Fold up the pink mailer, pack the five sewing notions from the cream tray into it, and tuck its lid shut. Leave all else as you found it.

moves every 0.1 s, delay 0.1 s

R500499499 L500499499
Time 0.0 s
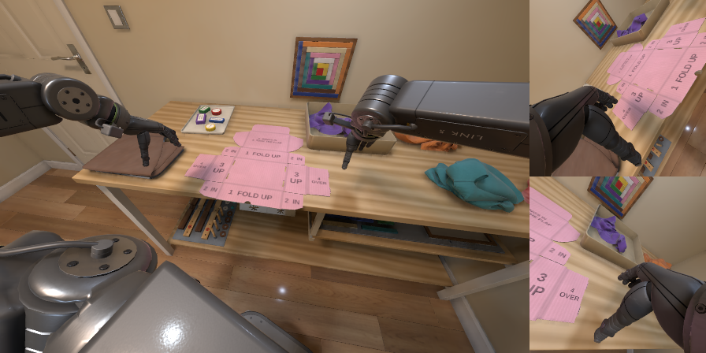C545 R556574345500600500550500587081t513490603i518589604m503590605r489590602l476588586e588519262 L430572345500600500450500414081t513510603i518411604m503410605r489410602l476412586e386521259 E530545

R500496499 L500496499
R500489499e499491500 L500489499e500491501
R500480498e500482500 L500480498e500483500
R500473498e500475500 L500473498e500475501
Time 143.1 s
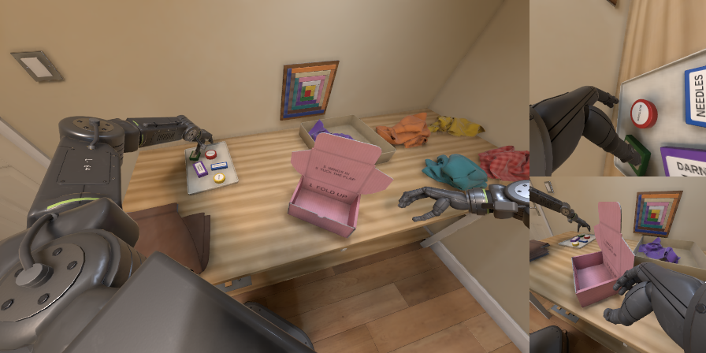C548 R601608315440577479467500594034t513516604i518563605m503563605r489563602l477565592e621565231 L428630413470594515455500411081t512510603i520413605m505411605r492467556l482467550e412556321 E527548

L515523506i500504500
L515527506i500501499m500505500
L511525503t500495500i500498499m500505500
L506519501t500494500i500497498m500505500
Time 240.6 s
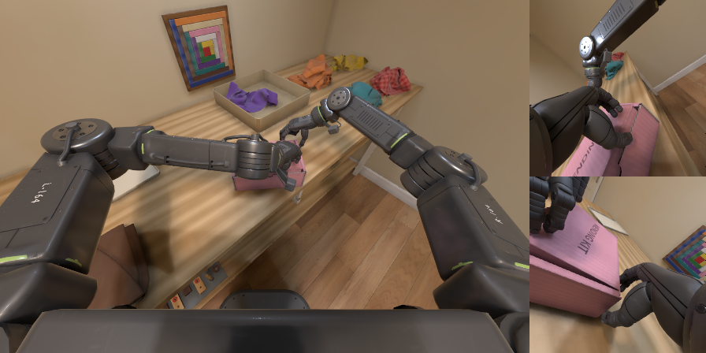C552 R522606370481598494404483522045t513511605i520568605m506568605r492534555l482533550e584567302 L517596334516596521443526422040t513487604i520434605m506434605r492467554l482467549e420556307 E500552

Li500497500
hold
L500500499
Lm499500500
hold
Li500501500m500501500
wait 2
L500501499m500502500
L500503499i500501500
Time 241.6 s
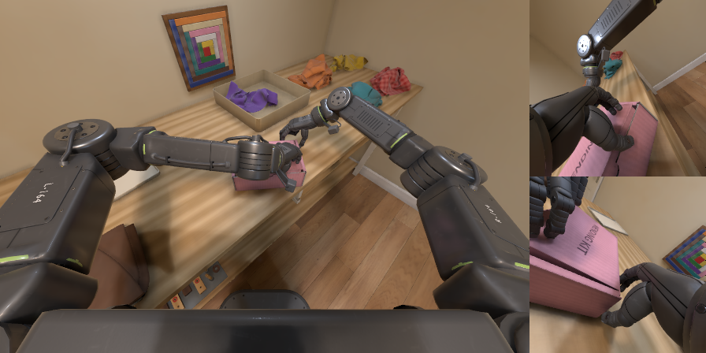C552 R522606370481598494404483522045t513511605i520568605m506568605r492534555l482533550e584567302 L517596333516597521442526423046t513489604i520431605m505430605r492467556l482468550e420556307 E500552

L500505499
L500506499499500501500i500501500m500502500
L500506499
L499506499m500502500
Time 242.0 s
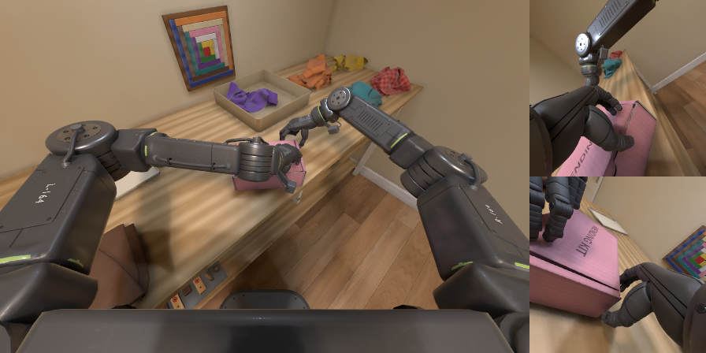C552 R523606370481598494404483522045t513511605i520568605m506568605r492534555l482533550e584567302 L517598333515597520442525423045t513489604i520432605m505431605r492467556l482468550e421557307 E500552

L499506499
L499506499499500501500m501503500
L500505499
hold
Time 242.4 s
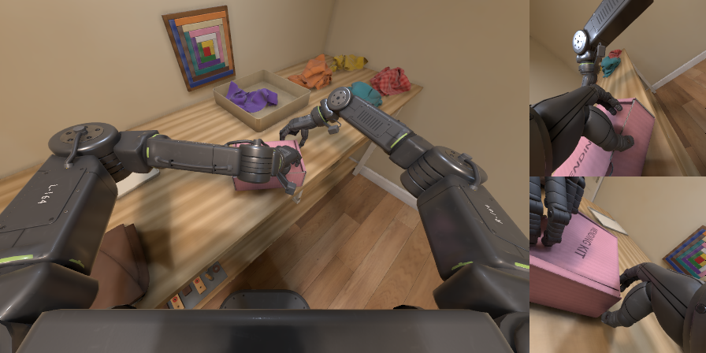C552 R523606370481598494404483522045t513511605i520568605m506568605r492534555l482533550e584567302 L517599333515597520442525422045t513489604i520432605m505430605r492467556l482468550e421557308 E500552

L500504499
L500504499m500504500
Lm500505500
hold
L500500499500500500500
Lm500505501
Li500499500m500506501
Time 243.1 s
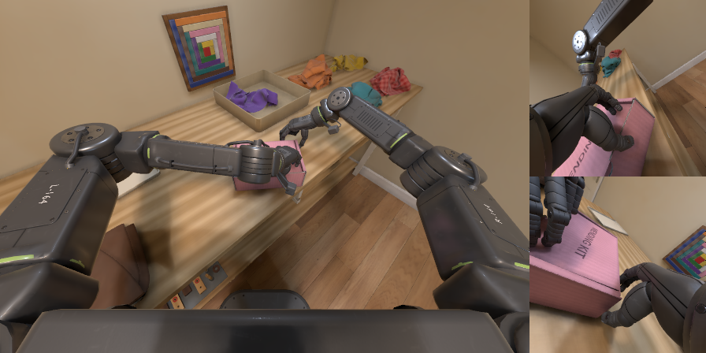C552 R522606370481598494404483522045t513511605i520568605m506568605r492534555l482533550e584567302 L517599333515597521442526423045t513489604i520432605m505431605r492467556l482468550e421558307 E500552

hold
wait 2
R500489506 L498488497
R501479513 L496476495498500500500
R504469513 L492467496m500502499
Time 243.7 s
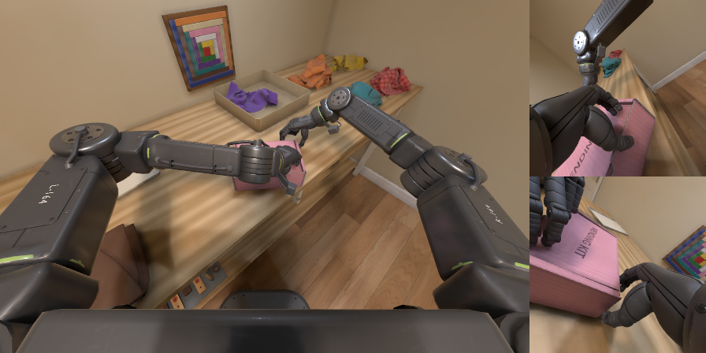C552 R523604371481598494404483522045t513511605i520568605m506568605r492534555l482533550e582566303 L517598333515597521442525423043t513489604i520431605m505435606r492467556l482468550e420556307 E500552

R509466507500502500500 L486467497499501500500m500497499
R520464499499505501500 L476469499499502500500m500496500
R531463492498508502500 L466471500498504499500
R542463485497511502500 L454474502497505499500
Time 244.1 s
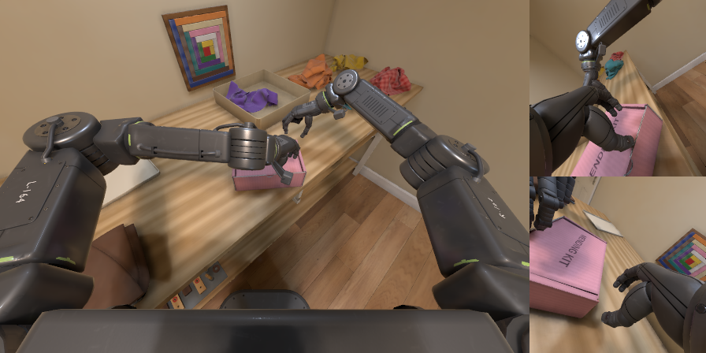C552 R527593373481598494405483525045t513511605i520568605m506568605r492534555l482533550e586561303 L512587332515597519441524423044t513489604i520431605m505433605r492467556l482468550e413550304 E500552

R550464479496514503500e547487473 L444475503497506498500e443483465
R555466475496516503500e550486467 L436478505496507498500
R553470473496516504500 L432480505496507498500i500501500
R538479480497511503500 L430484506496508498500
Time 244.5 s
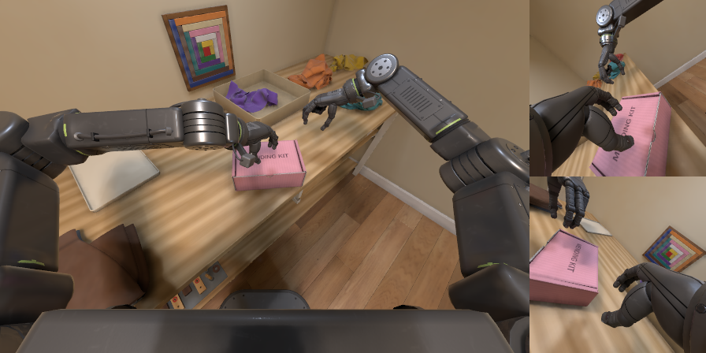C552 R543582367476597494411481541045t513511605i520568605m506568605r492534555l482533550e602557292 L493579334518597514436523426045t513489604i520431605m505432605r492467556l482468550e394545291 E500552

R520489489 L430487507496508498500
L429490509495508498500
L432492509495508498500
L451495506
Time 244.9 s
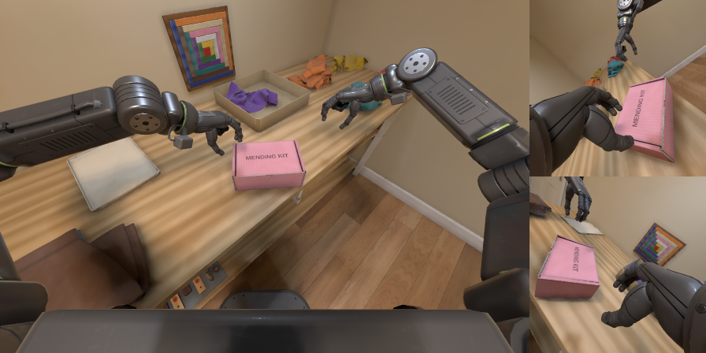C552 R550578364474596494414480548045t513511605i520568605m506568605r492534555l482533550e606556289 L470575336522597507430521431044t513489604i520432605m505432605r492467556l482468550e380546275 E500552

L474496502
hold
hold
hold
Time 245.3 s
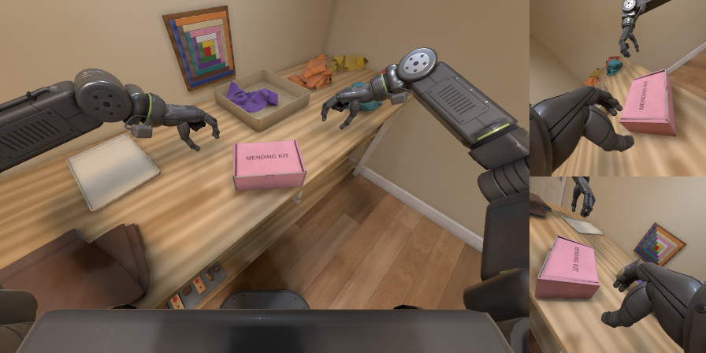C552 R550578364474596494414480547045t513511605i520568605m506568605r492534555l482533550e606556289 L461574337523597505428520434044t513489604i520432605m505432605r492467556l482468550e378547271 E500552

hold
hold
hold
hold
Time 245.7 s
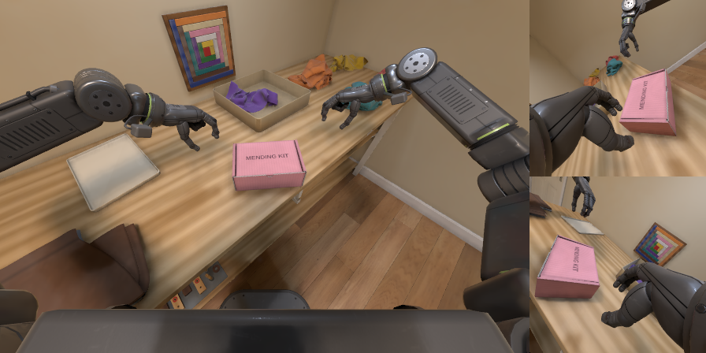C552 R550578364474596494414480547045t513511605i520568605m506568605r492534555l482533550e606556289 L461574337522597505428520434044t513489604i520432605m505432605r492467556l482468550e378547271 E500552

hold
hold
hold
hold
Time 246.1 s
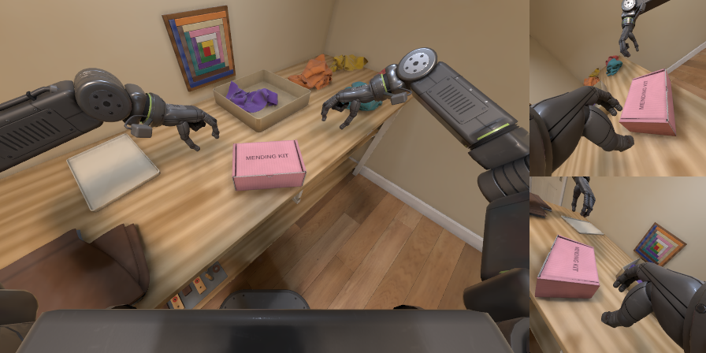C552 R550578364474596494414480547045t513511605i520568605m506568605r492534555l482533550e606556289 L461574337522597505428520434044t513489604i520432605m505432605r492467556l482468550e378547271 E500552

done
